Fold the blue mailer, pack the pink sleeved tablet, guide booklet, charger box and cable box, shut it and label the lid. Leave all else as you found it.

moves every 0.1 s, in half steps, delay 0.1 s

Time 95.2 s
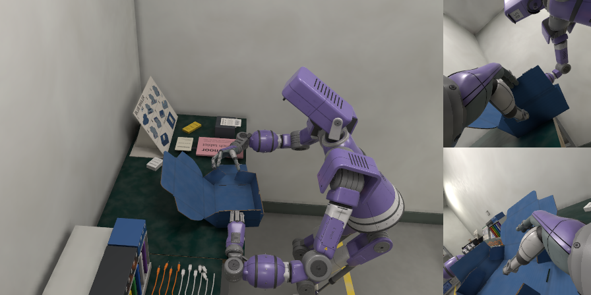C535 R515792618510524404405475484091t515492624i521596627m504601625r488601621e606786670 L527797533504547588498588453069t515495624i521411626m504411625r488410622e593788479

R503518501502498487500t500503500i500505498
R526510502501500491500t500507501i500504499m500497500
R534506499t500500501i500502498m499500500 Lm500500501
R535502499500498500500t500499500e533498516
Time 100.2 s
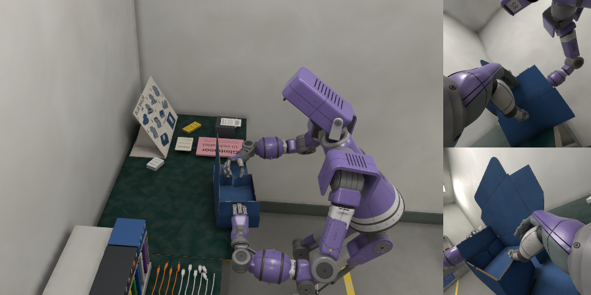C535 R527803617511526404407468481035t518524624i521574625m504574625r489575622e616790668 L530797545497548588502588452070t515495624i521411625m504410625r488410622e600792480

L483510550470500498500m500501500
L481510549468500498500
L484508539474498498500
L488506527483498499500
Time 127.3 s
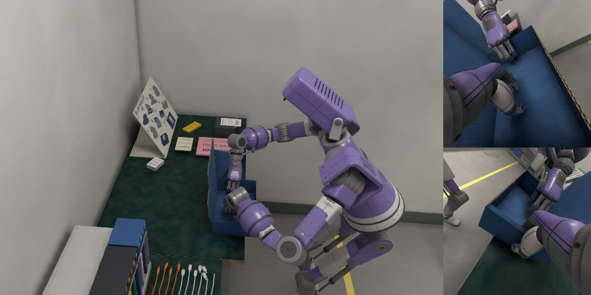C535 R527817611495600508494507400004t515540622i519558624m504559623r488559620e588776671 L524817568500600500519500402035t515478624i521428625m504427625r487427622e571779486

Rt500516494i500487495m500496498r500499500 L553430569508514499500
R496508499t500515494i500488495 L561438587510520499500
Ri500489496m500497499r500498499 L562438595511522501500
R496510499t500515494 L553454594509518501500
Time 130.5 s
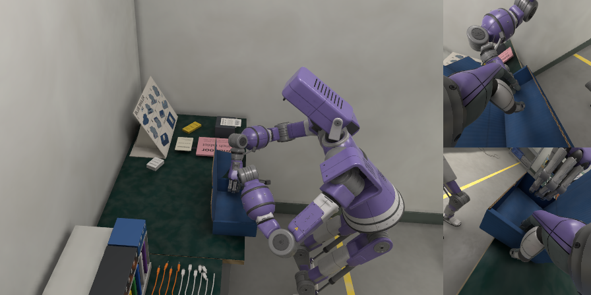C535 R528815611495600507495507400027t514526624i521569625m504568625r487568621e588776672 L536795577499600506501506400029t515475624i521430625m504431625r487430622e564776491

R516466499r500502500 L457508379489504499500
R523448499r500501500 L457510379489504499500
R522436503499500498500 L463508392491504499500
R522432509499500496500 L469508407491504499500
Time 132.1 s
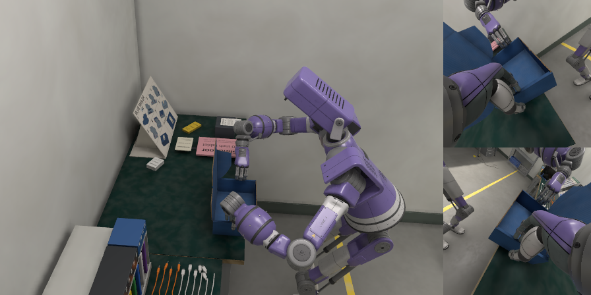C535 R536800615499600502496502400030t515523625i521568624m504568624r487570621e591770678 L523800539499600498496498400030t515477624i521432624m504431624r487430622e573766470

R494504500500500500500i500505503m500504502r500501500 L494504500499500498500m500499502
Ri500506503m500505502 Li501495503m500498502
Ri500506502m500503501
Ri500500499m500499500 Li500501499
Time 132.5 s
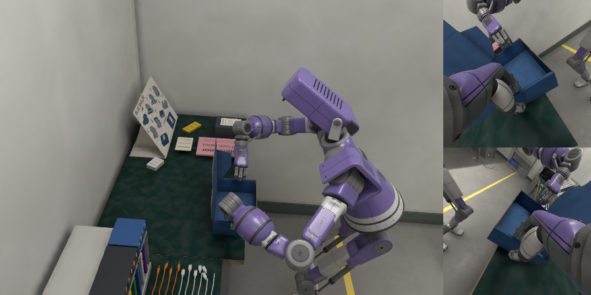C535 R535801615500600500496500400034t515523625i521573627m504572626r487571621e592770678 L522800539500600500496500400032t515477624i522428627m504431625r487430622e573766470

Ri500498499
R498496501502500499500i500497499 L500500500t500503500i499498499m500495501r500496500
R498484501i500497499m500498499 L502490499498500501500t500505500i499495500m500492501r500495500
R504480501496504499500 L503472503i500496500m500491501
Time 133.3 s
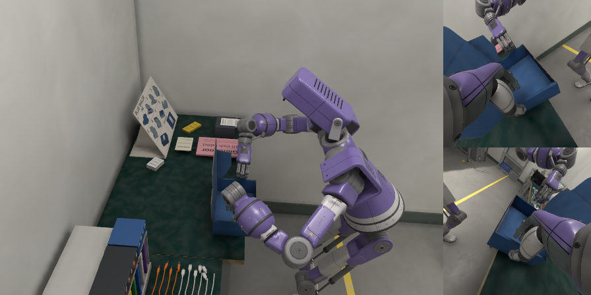C535 R538798615497599490487490401032t515523625i521570625m504570625r487571621e597770681 L523788543499600498497498400042t515481624i521425625m504424626r487425622e571763471

R518518504480514503500 L510430611500492500500m500501500
R511520501488508502500 L509432609502492499500
R504524501 L506434612503492501500
R502522499 L501442614501490504500
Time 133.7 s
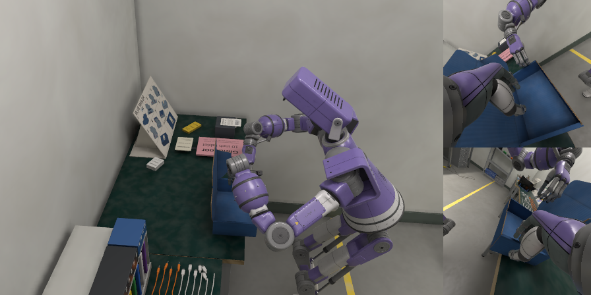C535 R541801615494597478479477405032t515523625i521570625m504570625r487571621e609770685 L525775563499600498501498400042t515482624i521425625m504425625r487425622e557761485

L490452620499488509500
Rm500501502 L482460622500488513500
R501512502501500497500 L479464625501488515500
L480468616500488513500
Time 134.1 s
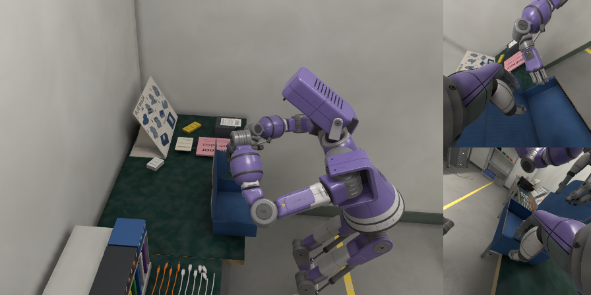C535 R541802615494597477479476405032t515523625i521570625m504570624r487571621e610770685 L523763591493600497511498401042t515482624i521425625m504425625r487425622e546754506

Rm500501503 L481474599500490513500e482460584
L481484576501492510500e490468565
L481496549
L484506527
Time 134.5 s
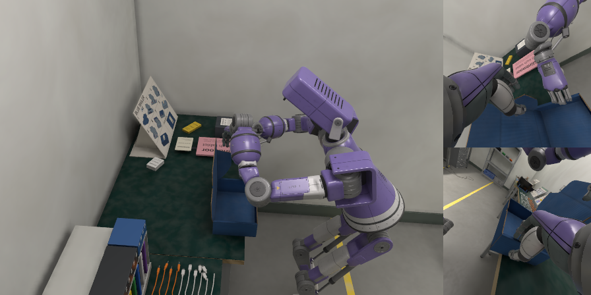C535 R541802615493597476478475405032t515523625i521570625m504570624r487571621e610770685 L519758611486599496518498402042t515482624i521425625m504425625r487425622e541746524

Rm500501503
L497502503
Rm500502503
hold
hold
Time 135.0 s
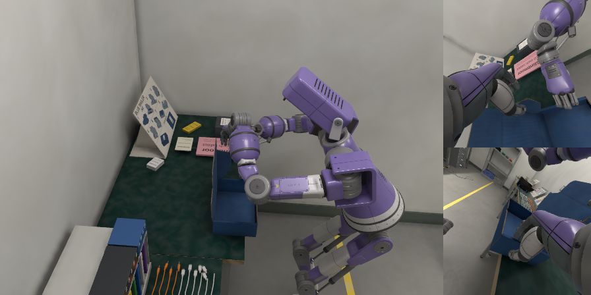C535 R541802615493597476478475406031t515523625i521570625m504569625r487571621e610770685 L518759613486599497518499402042t515482624i521425625m504425625r487425622e541745527

Rm500503503 L497510499t500498500i500502500m500502500r500502500
L497518499t500495500i500505500m500505500r500505500
L497528499m500505500
L495534497500502500500t500496500i500505500m500505500r500505500
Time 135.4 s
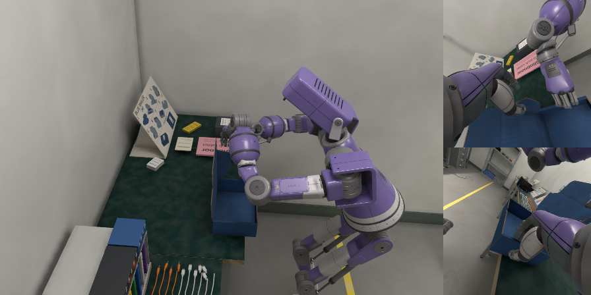C535 R541802615493597476478475406031t515523625i521570625m504570625r487571621e610770685 L518760613486599497518499402040t515481624i521426625m504426625r487426622e542747527

Rm500504502 L495540497t500496500i500505500m500505500r500505500
L495538497500502500500t500496500i500505500m500505500r500505500
L497532499t500496500i500505500m500505500r500505500
L498522501t500496500i500505500m500505500r500505500
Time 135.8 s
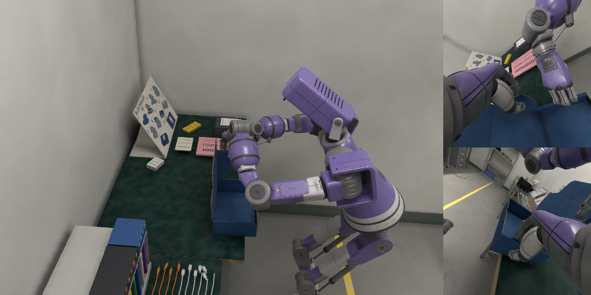C535 R541802615493597476478475406032t515523625i521570625m504570625r487571621e610770685 L517768612486599497516499401026t515475624i521433625m504434625r487433622e543751525

L500514500t500496500i500505500m500505500r500505500
Lt500495500i500505500m500505500r500505500
Lt500496500i500505500m500505500r500505500
L498500501t500495500i500505500m500505500r500505500
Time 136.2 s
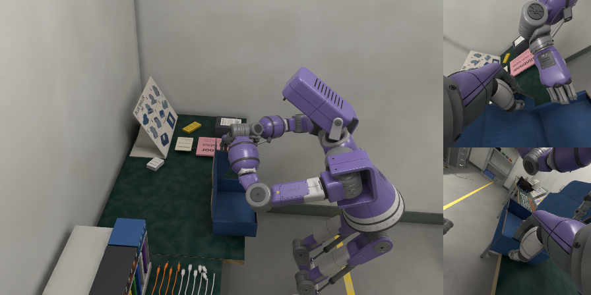C535 R541802615493597476478475406032t515523625i521570625m504570625r487571621e610770685 L517771612486599497516499401015t515470624i521439626m504440625r487440622e543753524

Lt500495500i500506500m500505500r500505500
L498500501500498500500t500495500i500506500m500505500r500506500
L498500507499484498500t500495500i500506500m500505500
Rm500504503 L496500512499470498500t500495500r500501500
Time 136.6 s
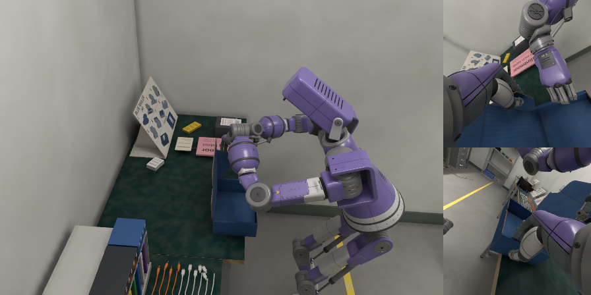C535 R541802615493597476478475406032t515523625i521570625m504570625r487571621e610770685 L517771612486599497517499401003t515464624i521446626m504446626r487446622e543753525

L493500517501458497500t500495498i499503498m500501499r501502499
L491502518503450497500t501487495i499506497m500503498r501504499
Rm499504503 L489502518503450497500t502481492i499509496m500505497r501505498
L489502518503450497500t502480492i499510496m500506497
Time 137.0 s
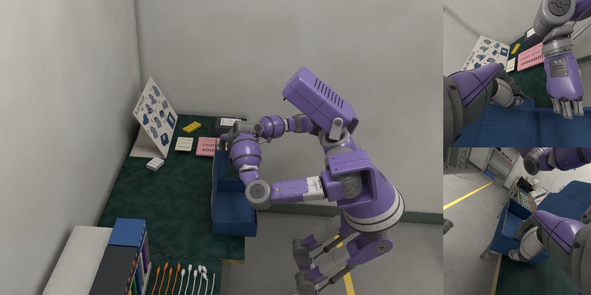C535 R541802615493597476478475406032t515523625i521570625m504570625r487571621e610770685 L516771615489599494543499410000t515463625i521449625m504447626r487446622e543753529

L489500516501452497500t502480492i499511496m501507497
L486500513503452497500e501486534
L484500514503452497500e496470525
Rm500504503 L483500512504450499500i499510496m500506497e493458523
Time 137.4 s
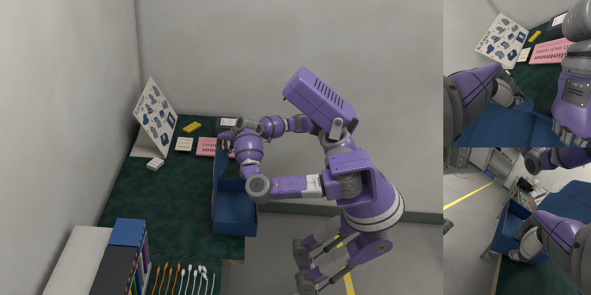C535 R542802615493597476478475406032t515523625i521570625m504571625r487571621e610770685 L514771619494600493571499430000t515462624i521450625m504448626r487446622e544751536

L482500510504450499500e493452523
L482500508504452499500e496450525
L482500508504454499500e498450526
L481500506506454498500e501450527
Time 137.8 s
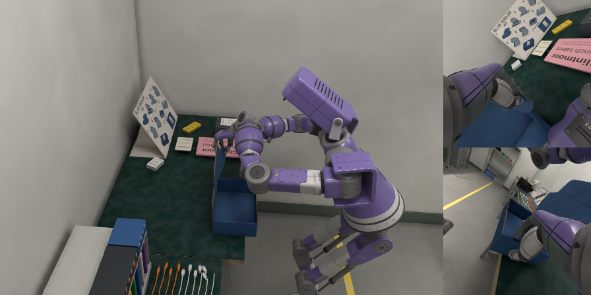C535 R541802615493597476478475406032t515523625i521570625m504570625r487571621e610770685 L511771622497600494591500459000t515462624i522450625m504448625r487447622e543742541

L480498505506456498500e503452528
L480498505504458501500e506456532
L480498503504460501500e508454529
L482498502504460501500e511458532
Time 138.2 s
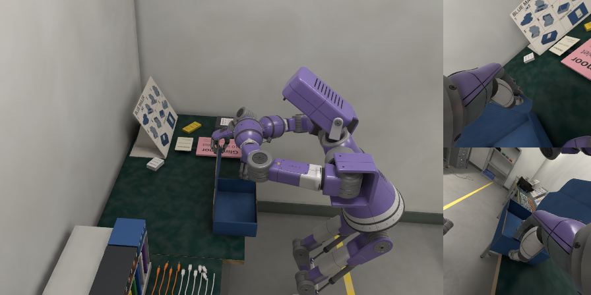C535 R541802615493597476478475406032t515523625i521570625m504570625r487571621e610770685 L507772623499600496599500489000t515462624i522450625m504448625r487447622e543732547

L482498502504464501500e512466530
L484498503503470501500e513482532
L488498502502476499500e511494526
L490498501502480499500
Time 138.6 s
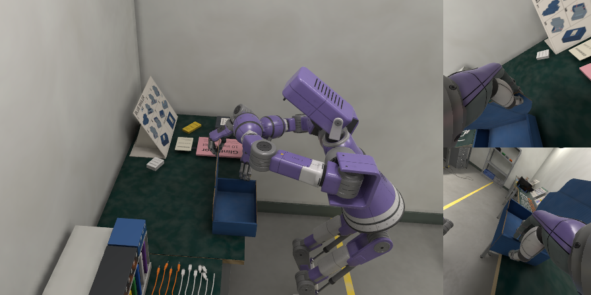C535 R541802615493597476478475406032t515523625i521570625m504570625r487571621e610770685 L504771623499600498599501513000t515462624i522450626m504449625r488448621e546726554

hold
hold
Rm499505502
L498500501500500500500
hold
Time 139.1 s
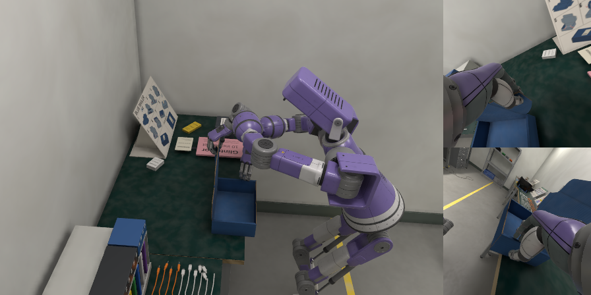C535 R542802615493597476478475406032t515523625i521570625m504570625r487571621e610770685 L503771623500600499597501524000t515462624i522450626m504449625r488448621e547726557

Rm500505503
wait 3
Lt503479492m501504498r500502499
hold
L499498503
hold
hold
L498498501
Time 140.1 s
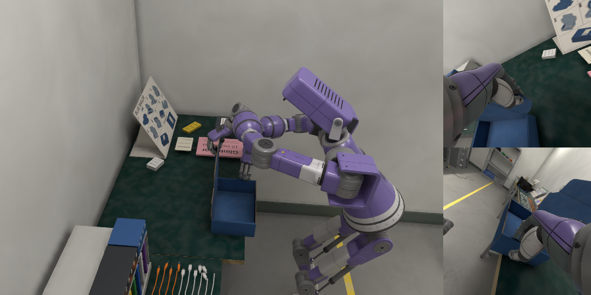C535 R542802615493597476478475406032t515523625i521570625m504571625r487571621e610770685 L503771623500600499597501524000t516462624i522449626m504449625r487448621e547726557

Rm499504504
Lt502484494i499508496m500503498r500501500
Lt501495498i499503499m500501499
L498498501t500501500i500499500m500499500r500499500
Rm500505503 Lt500501500i500499500m500499500r500499500
Lt500501500i500498500m500498500r500498500
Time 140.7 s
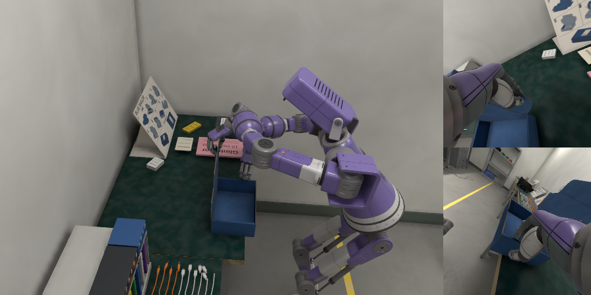C535 R542802615493597476478475406032t515523625i521570625m504570626r487571621e610770685 L502771624500600499597501524001t515464625i521448626m504447625r487447622e547726557

Lt500502500i500497500m500498500r500498500
Rm500505502 Lt500505500i500493500m500494500r500493499
Lt500511499i500487500m500488500r501491499
Lt500517499i500483500m500484500r501486500
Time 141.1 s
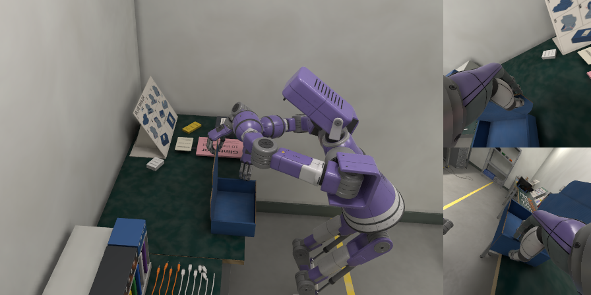C535 R541802615493597476478475406032t515523625i521570625m504571626r487571621e610770685 L503771624500600499597501524010t515468625i522443626m504443625r487442621e547725557

Lt500513499m500487500r500488501
Lt500506500r500491500
Lt500500501r500496500
hold
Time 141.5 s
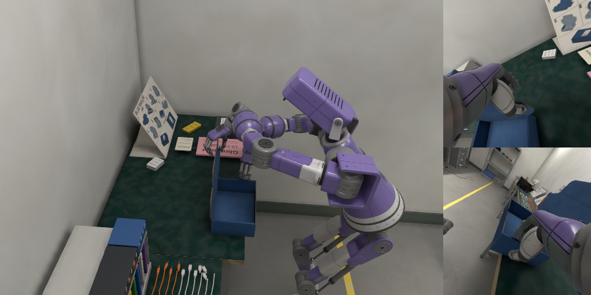C535 R541802615493597476478475406032t515523625i521570625m504571625r487571621e610770685 L502771624500600499597501524039t515482624i522428626m504428625r488428621e547725557

Lt500498500
Rm500504503
hold
hold
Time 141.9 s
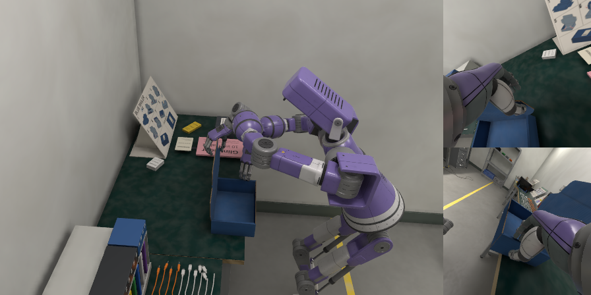C535 R541802615493597476478475406032t515523625i521570625m504571625r487571621e610770685 L502771624500600499597501524038t515481624i522428626m504428625r488428622e547725557

hold
L500500500
Rm499504502 L504500501500510500500
L508500499500520500500
Rm499503502 L513500500500526500500t500499500
L515498499500526500500t500498500
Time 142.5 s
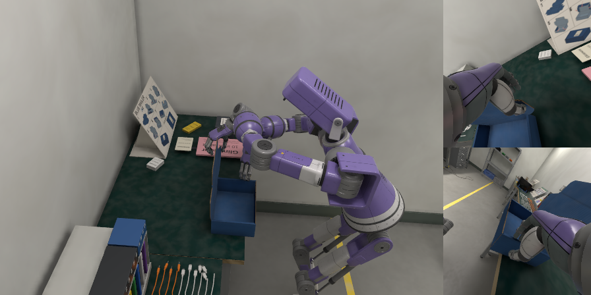C535 R542802615493597476478475406032t515523625i521570625m504571625r487571621e610770685 L504771623499600499599501515037t515480624i522428626m504428625r488428622e546726554

Rm500503503 L515498499499528498500
L515498499499528498500
L513498502500526500500
L511498501500524500500
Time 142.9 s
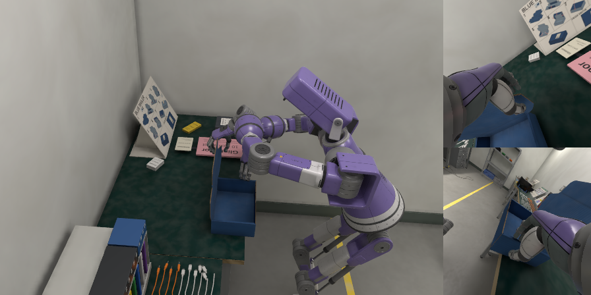C535 R541802615493597476478475406032t515523625i521570625m504571625r487571621e610770685 L507770623499600499600501495036t515479624i522428626m504428625r488428622e544726548

L506490500e497488484
L502478499
L499458503
L501448497499504498500e503460497
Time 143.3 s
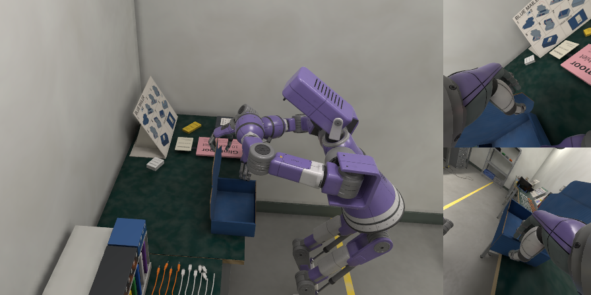C535 R541802615493597476478475406032t515523625i521570625m504570625r487571621e610770685 L509767623499600499599501487036t515479624i522428626m504428625r488428622e543724545

L513456481499520498500e496454463
L523472463500538500500e488472426
L529488448500550500500e484496404
L531492447499550498500
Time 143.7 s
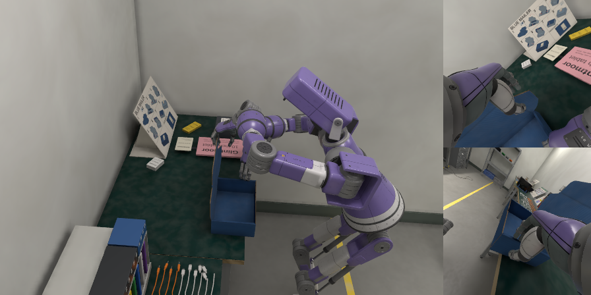C535 R541802615493597476478475406032t515523625i521570625m504571625r487571621e610770685 L512759619499600499595501469036t515479624i522428626m504428625r488428622e542717538

L526494459499542498500
L517498475499528498500
L506500485499514498500r499501500
L499500492r499502500
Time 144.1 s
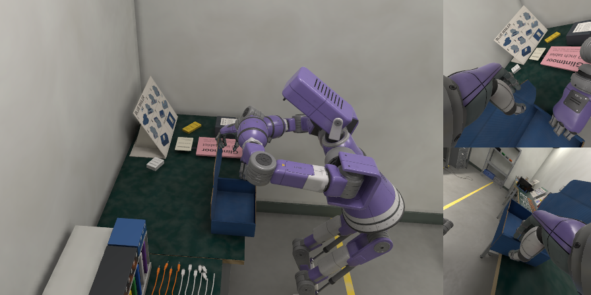C535 R541802615493597476478475406032t515523625i521570625m504571625r487571621e610770685 L518757612499600499583500444036t515479624i522428626m504428625r488425622e540718523

Lr499503500
Lr498504499
L496502493r498505499
L499504484502500499500
R500512500m500502502 L504510469503504501500r499505499
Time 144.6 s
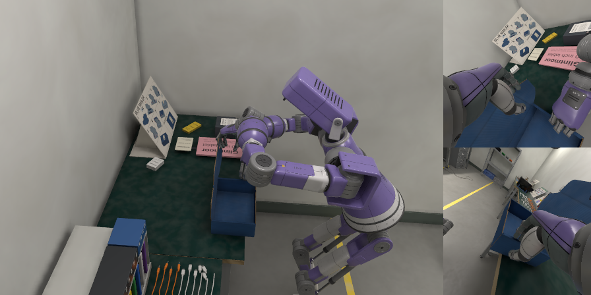C535 R541802615493597476478475406032t515523625i521570625m504572626r487571621e610770685 L518757611499600499582500443036t515479624i522428626m504428625r488426622e540718522

R501502497 L514520442504510505500r499505499
R501490497503502497500 L523528418506516506500e513524394
R492478490503510497500m501494499 L530536395510524509500
R480472479502520499500m500496498 L535540385512528511500r500500501
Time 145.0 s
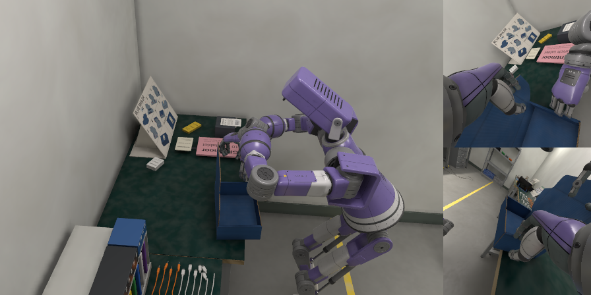C535 R541800615494597477477476406033t515523625i521570625m504574628r487571621e610770685 L521761598495600503575506434036t515479624i522428626m504428625r487430621e541721509

R470484466500532500500 L525556392510522509500r501498501
R461496458500542500500 L508574400509514508500r501497501
R457502453498548501500 L496590408508506506500e572554400
R456502451499550503500 L488598415508502506500e573548416
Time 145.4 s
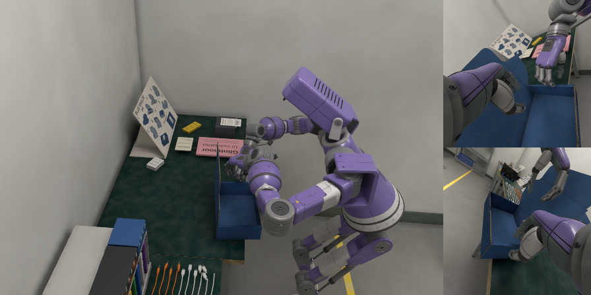C535 R534798608489597479454477414032t515523625i521570625m504571626r487571621e607772683 L525774577488599512564517425036t515479624i522428626m504428625r487428622e553733480

R457506453499550503500 L485602418508500506500
R459514459499546503500 L484600423508500506500
R464536470499530503500 L483600443506500504500
R472558480501514502500 L481594468503500503500
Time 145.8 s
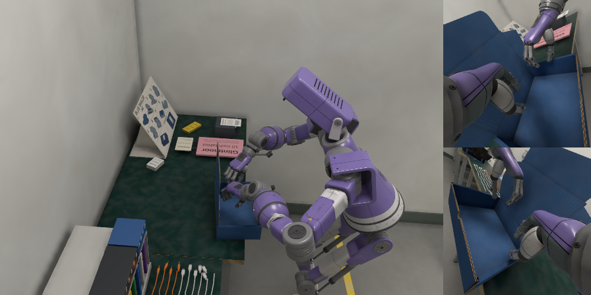C535 R525800599481597483429475435032t515523625i521570625m504571626r487571621e602781674 L522795560484597518563524426036t515479624i522428626m504428625r488428622e568743464

R475576489 L480590492
R475578494 L479586505e491542522
R468554498t499499500 L469562508501498502500e483528525
R456526502500498500500 L458536506
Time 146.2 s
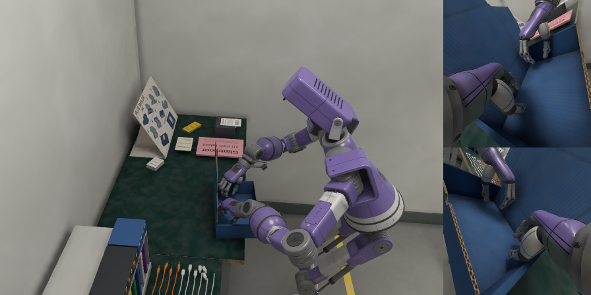C535 R520814596481597484426475437031t516524625i521570625m504571626r487571621e602788667 L517813559483597519563525426036t515479624i522428626m504428625r488428622e571751465

R448506503 L451514504500498500500
R448500503 L448504503
R456498502501498502500 L454500501500498500500
R468498500 L465500501
